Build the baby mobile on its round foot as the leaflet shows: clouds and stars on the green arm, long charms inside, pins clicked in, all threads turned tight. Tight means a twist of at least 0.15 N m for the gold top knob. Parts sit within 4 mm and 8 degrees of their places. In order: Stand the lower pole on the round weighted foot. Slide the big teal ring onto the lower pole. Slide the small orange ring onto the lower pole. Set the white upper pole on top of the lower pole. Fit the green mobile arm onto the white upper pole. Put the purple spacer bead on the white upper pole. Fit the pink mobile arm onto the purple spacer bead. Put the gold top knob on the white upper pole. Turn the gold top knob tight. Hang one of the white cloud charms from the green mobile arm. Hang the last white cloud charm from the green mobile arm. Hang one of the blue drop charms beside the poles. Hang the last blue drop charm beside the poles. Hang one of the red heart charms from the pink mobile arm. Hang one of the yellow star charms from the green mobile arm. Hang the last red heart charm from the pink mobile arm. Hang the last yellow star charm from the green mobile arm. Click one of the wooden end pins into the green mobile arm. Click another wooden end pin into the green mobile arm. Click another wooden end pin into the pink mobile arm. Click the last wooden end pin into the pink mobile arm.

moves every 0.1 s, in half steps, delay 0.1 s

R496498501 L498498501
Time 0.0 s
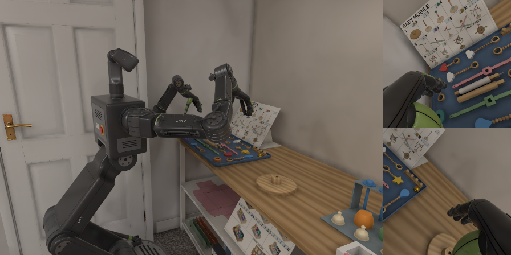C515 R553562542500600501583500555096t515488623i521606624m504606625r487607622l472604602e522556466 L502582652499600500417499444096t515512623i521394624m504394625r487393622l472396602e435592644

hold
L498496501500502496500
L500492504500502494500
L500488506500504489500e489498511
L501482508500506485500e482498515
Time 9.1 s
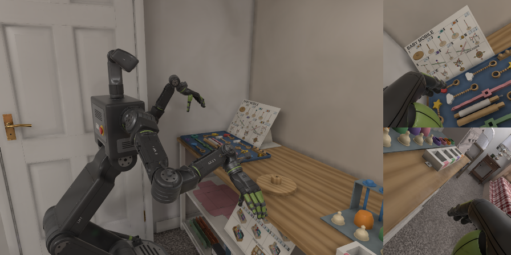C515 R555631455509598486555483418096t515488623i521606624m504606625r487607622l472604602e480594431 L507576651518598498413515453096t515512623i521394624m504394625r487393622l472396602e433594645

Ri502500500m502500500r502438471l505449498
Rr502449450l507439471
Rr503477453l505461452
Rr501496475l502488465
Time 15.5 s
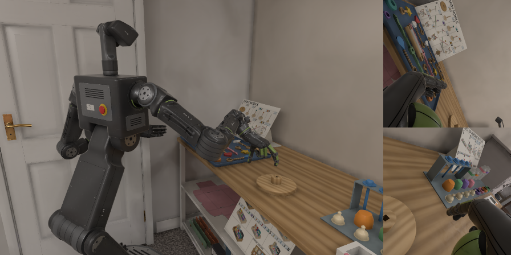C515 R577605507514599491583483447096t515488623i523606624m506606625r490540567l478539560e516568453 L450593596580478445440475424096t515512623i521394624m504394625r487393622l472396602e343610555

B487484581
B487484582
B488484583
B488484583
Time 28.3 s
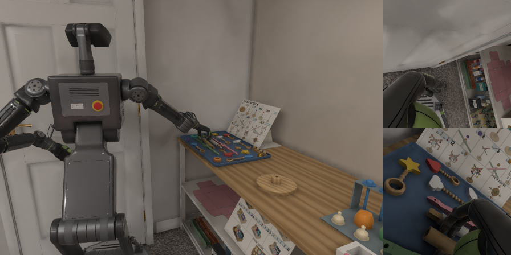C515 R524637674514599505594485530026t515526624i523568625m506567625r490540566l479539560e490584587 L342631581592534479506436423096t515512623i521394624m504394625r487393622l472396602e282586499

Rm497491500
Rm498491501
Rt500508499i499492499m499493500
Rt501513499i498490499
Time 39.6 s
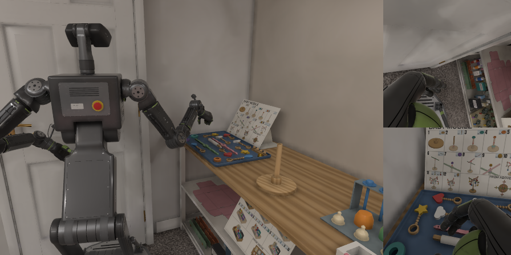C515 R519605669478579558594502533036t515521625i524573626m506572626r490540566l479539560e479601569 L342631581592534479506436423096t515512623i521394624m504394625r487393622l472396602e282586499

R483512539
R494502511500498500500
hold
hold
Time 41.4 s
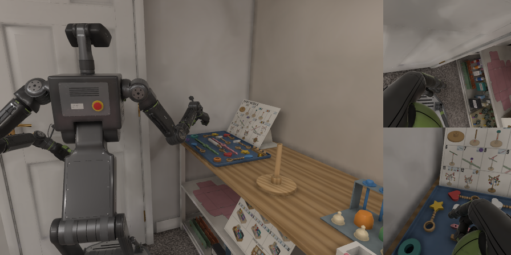C515 R515609678474580554592503539069t515490623i517604624m505544580r490540566l479539560e479599576 L342631581592534479506436423096t515512623i521394624m504394625r487393622l472396602e282586499

Rm501500496
hold
hold
R488512529499494498500t500504501i499498500
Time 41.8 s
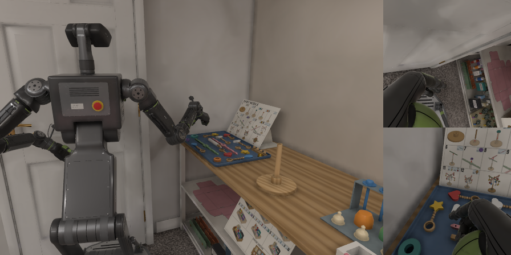C515 R515609678474580554592503540070t515488623i516602625m506543574r490540566l479539560e479599576 L342631581592534479506436423096t515512623i521394624m504394625r487393622l472396602e282586499

R477528561499490498500t500516501i499488500
R470536583497486497500t500515501i500490500
R468542588496484495500t500506500i500493499
R472550577499486496500t500503500
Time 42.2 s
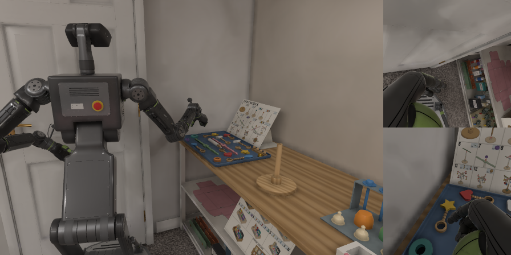C515 R511614689471581552589502546051t515501624i515590626m506543574r490540566l479539560e477597584 L342631581592534479506436423096t515512623i521394624m504394625r487393622l472396602e282586499

R477556556499490496500
R488554529501494497500
R497548508
R499530498
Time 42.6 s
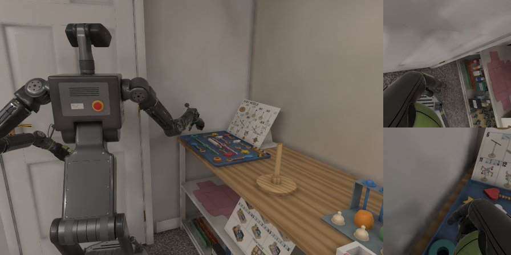C515 R507626702469582548585501553047t515504624i515589625m506543574r490540566l479539560e474593594 L342631581592534479506436423096t515512623i521394624m504394625r487393622l472396602e282586499

hold
hold
hold
R497516499
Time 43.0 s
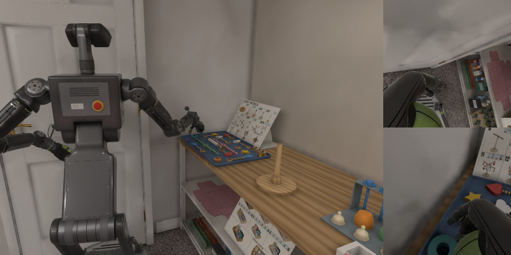C515 R507630702469582549585500553047t515504624i515589625m506543574r490540566l479539560e473594594 L342631581592534479506436423096t515512623i521394624m504394625r487393622l472396602e282586499

R497534499
R497538499
R499528498499500498500
R499516498
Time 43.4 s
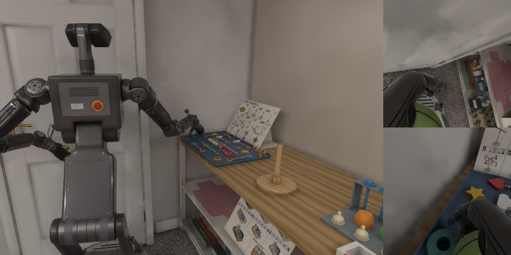C515 R506636702469582548585501553047t515504624i515589625m506543574r490540566l479539560e472594594 L342631581592534479506436423096t515512623i521394624m504394625r487393622l472396602e282586499

hold
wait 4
R501496497
hold
hold
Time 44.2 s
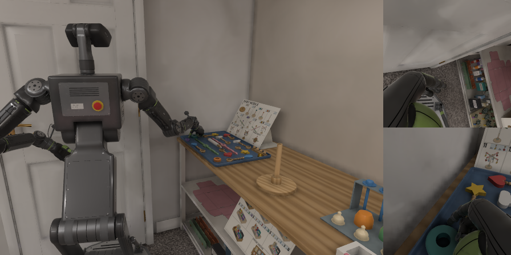C515 R506638702470582548585500553047t515504624i515589625m506543574r490540566l479539560e472594595 L342631581592534479506436423096t515512623i521394624m504394625r487393622l472396602e282586499

R499498498
hold
Rt501508500i506494500
Rt501510500i506490500
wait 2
Rt499505500i501495500
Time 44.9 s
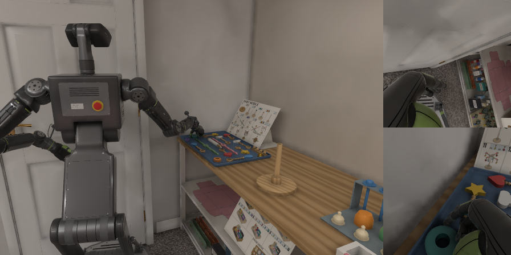C515 R506638702470582548585500553036t516512624i521582626m506543574r490540566l479539560e472594594 L342631581592534479506436423096t515512623i521394624m504394625r487393622l472396602e282586499

Ri501492499
Ri501490499
Rt500505500i500489499
Ri499489499
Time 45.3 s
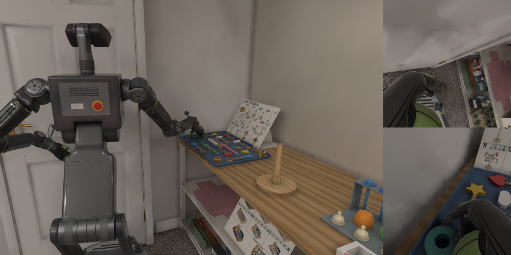C515 R506638702470582548585500553035t515512625i522580625m506543574r490540566l479539560e472594594 L342631581592534479506436423096t515512623i521394624m504394625r487393622l472396602e282586499

Ri497490499
hold
hold
R499468498
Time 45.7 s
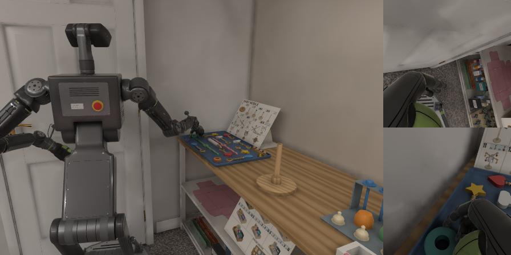C515 R506638702470582548585500553036t515510625i520578625m506543574r490540566l479539560e472594594 L342631581592534479506436423096t515512623i521394624m504394625r487393622l472396602e282586499

R497436497500498500500
R489408489503492501500
R476396477506486504500e529502469
R460392464507480506500
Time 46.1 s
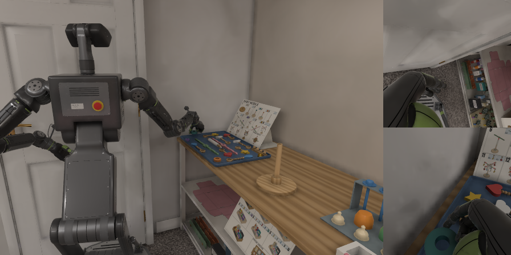C515 R505627701468582548584500555036t515509625i519577625m506543574r490540566l479539560e474594592 L342631581592534479506436423096t515512623i521394624m504394625r487393622l472396602e282586499

R446394457509472505500
R438398456509470507500
R431400456509468507500
R424404459509468507500
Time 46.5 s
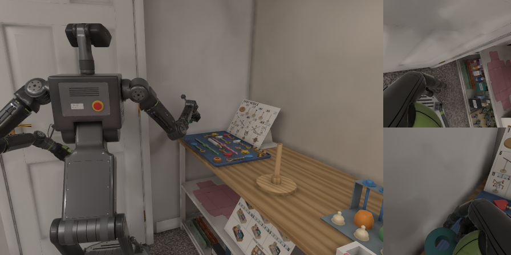C515 R495604693457578546573499569036t515509625i519577625m506543574r490540566l479539560e480595584 L342631581592534479506436423096t515512623i521394624m504394625r487393622l472396602e282586499

R417410464509468505500
R408418467506468504500
R405426473506468504500
R415440480506472504500
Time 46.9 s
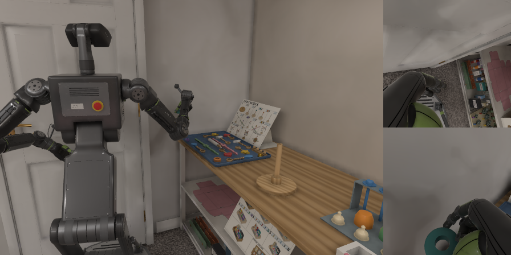C515 R477585685445573540555497583036t515509625i519577625m506543574r490540566l479539560e482594582 L342631581592534479506436423096t515512623i521394624m504394625r487393622l472396602e282586499

R432458486503478503500
R462476491501486502500
R488490496
hold
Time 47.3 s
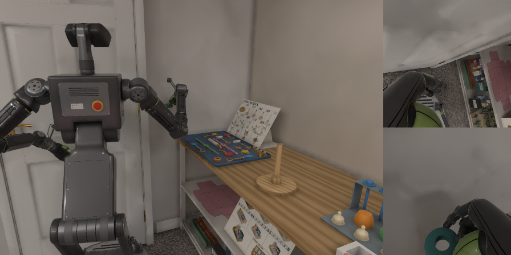C515 R462576681438572532542495591036t515509625i519577625m506543574r490540566l479539560e482593585 L342631581592534479506436423096t515512623i521394624m504394625r487393622l472396602e282586499

hold
hold
hold
B500498496
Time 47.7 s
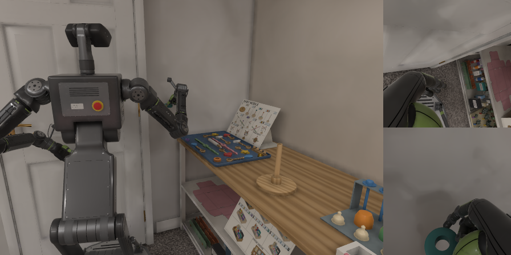C515 R462575681438572532541495591036t515509625i519577625m506543574r490540566l479539560e482593585 L342631581592534479506436423096t515512623i521394624m504394625r487393622l472396602e282586499

B500494489
B500490481
R504500500 B499487473
B499483465
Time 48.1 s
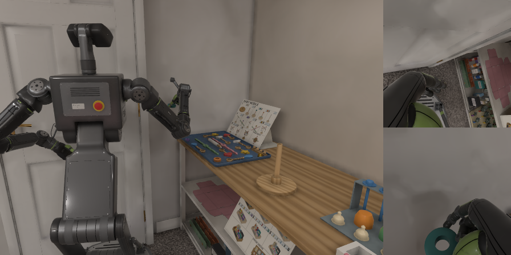C515 R470575678439572534545495589036t515509625i519577625m506543574r490540566l479539560e486593582 L347631583591533476503436423096t515512623i521394624m504394625r487393622l472396602e283586502

B499479458
B499475452
B498472446
B498469439
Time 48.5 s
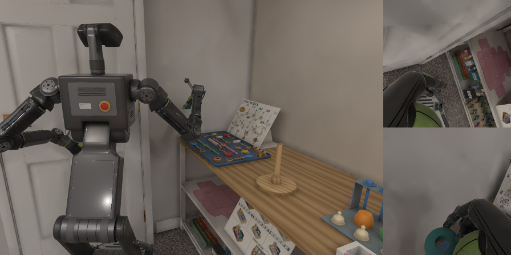C515 R498575666444572542556495583036t515509625i519577625m506543574r490540566l479539560e500593570 L363631588587533464493436423096t515512623i521394624m504394625r487393622l472396602e288586515

B498467434
B497464430
B497462426
B497461423
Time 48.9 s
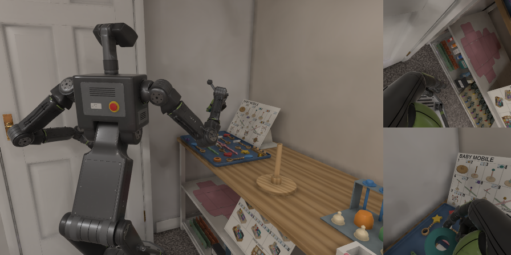C515 R538576641454572552572495569036t515509625i519577625m506543574r490540566l479539560e518593547 L389632592578533447477436427096t515512623i521394624m504394625r487393622l472396602e300586535

B496460420
B496459418
B496458417
B496458416
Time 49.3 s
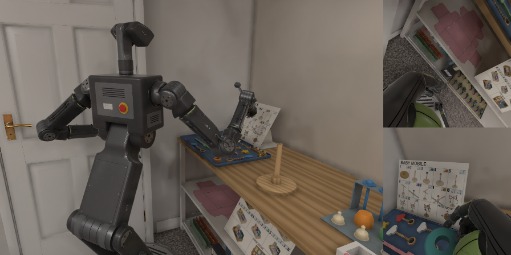C515 R576576600468571562587495550036t515509625i519577625m506543574r490540566l479539560e535593515 L420631589562533429460436434096t515512623i521394624m504394625r487393622l472396602e320586555

B496458417
B497459420
B497460422
B496462424
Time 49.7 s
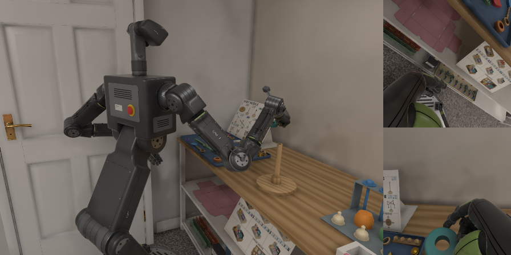C515 R605576550484571568596495527036t515509625i519577625m506543574r490540566l479539560e543593478 L451631578543534416445436446096t515512623i521394624m504394625r487393622l472396602e345586571

B497463426
B497465431
B498468437
B498471442
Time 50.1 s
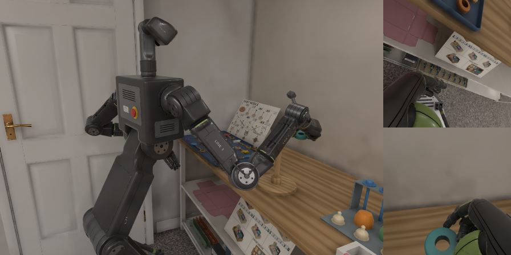C515 R618576502499571570600495505036t515509625i519577625m506543574r490540566l479539560e543593444 L474631563524534409435436459096t515512623i521394624m504394625r487393622l472396602e370586579

B498474448
B498477455
B499481462
B500484469
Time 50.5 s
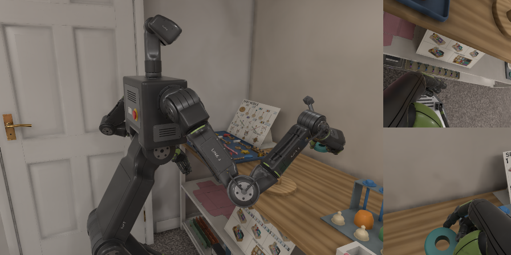C515 R621576468510571569599495490036t515509625i519577625m506543574r490540566l479539560e537593421 L488631549510534406429436470096t515512623i521394624m504394625r487393622l472396602e389586581

B500488476
B500492484
B500496492
hold
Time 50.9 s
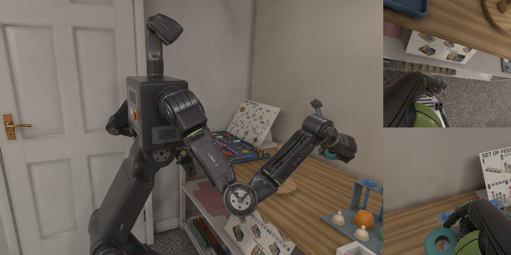C515 R621576453515571569599495484036t515509625i519577625m506543574r490540566l479539560e534593410 L494631543504534406427436474096t515512623i521394624m504394625r487393622l472396602e398586581

hold
hold
hold
R498498505500498500500
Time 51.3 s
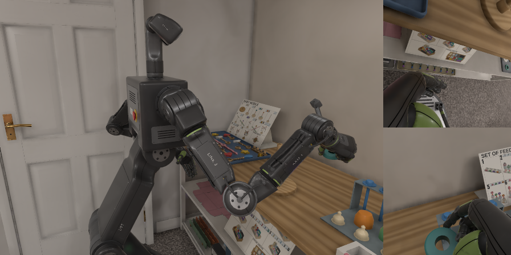C515 R621575453515571568599495484036t515509625i519577625m506543574r490540566l479539560e534593409 L494631543504533406427436475096t515512623i521394624m504394625r487393622l472396602e399586581

R487490539497490503500
R476482580494482507500
R468480609491476506500
R463482624490472506500
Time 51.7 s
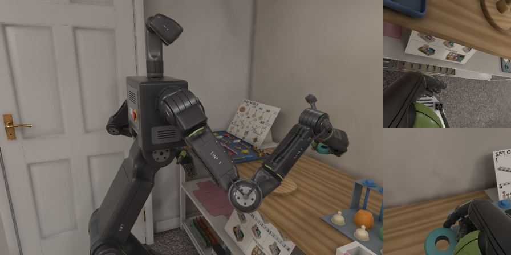C515 R618573465506574567600498493036t515509625i519577625m506543574r490540566l479539560e537591411 L494631543504534406427436474096t515512623i521394624m504394625r487393622l472396602e399586581

R462486627490468506500
R463492626493466505500
R463500626494466500500
R461508625493468498500
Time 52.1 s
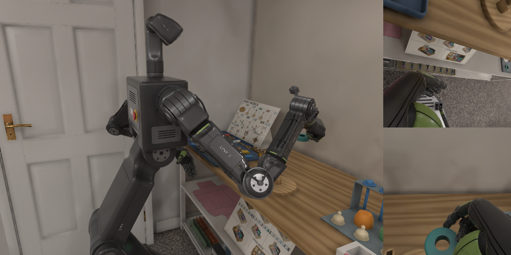C515 R609572492488578561599502517036t515509625i519577625m506543574r490540566l479539560e547588422 L494631543504533406427436475096t515512623i521394624m504394625r487393622l472396602e399586581

R459518619492470497500
R460526606493472494500
R472540565496482495500
R487546522
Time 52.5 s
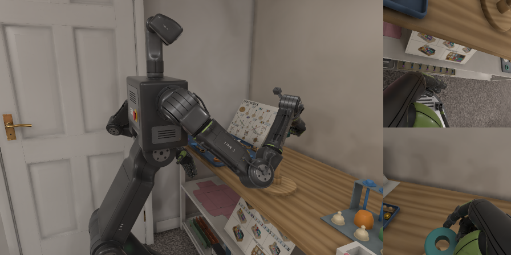C515 R601577517478582552592501538036t515509625i519577625m506543574r490540566l479539560e551587436 L494631544504533406427436475096t515512623i521394624m504394625r487393622l472396602e399586581

R496532500
hold
hold
hold
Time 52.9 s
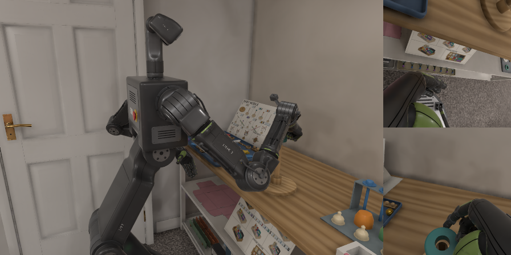C515 R600583518478582552592501539036t515509625i519577625m506543574r490540566l479539560e549590437 L494631543504533406427436475096t515512623i521394624m504394625r487393622l472396602e399586581

hold
R499498498
hold
R500500496
hold
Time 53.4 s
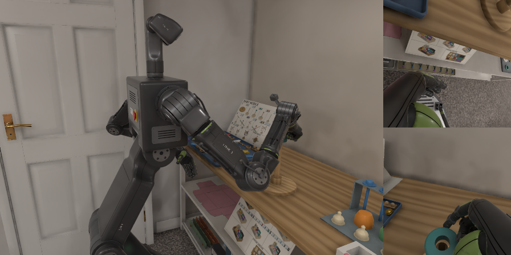C515 R600583518478582552592501539036t515509625i519577625m506543574r490540566l479539560e549590437 L494631544504533406427436475096t515512623i521394624m504394625r487393622l472396602e399586581

hold
hold
R499506503501500502500
R500516506500500504500
R500518504
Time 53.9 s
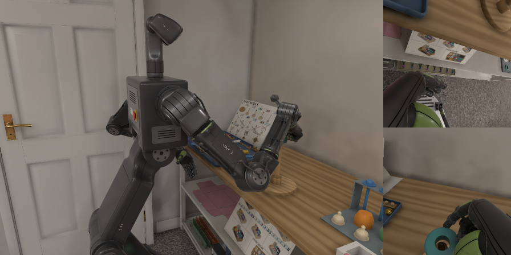C515 R600584518477582552592502539036t515509625i519577625m506543574r490540566l479539560e548590437 L494631544504533406427436475096t515512623i521394624m504394625r487393622l472396602e399586581

R500514500
R499512498
R499510496
hold
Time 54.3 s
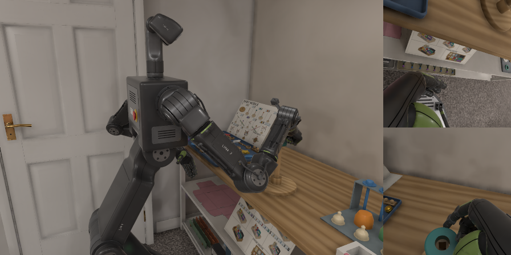C515 R600588519476582552592503539036t515509625i519577625m506543574r490540566l479539560e547592437 L494631544504533406427436475096t515512623i521394624m504394625r487393622l472396602e399586581

R499500498
hold
hold
R497520499
R497542499
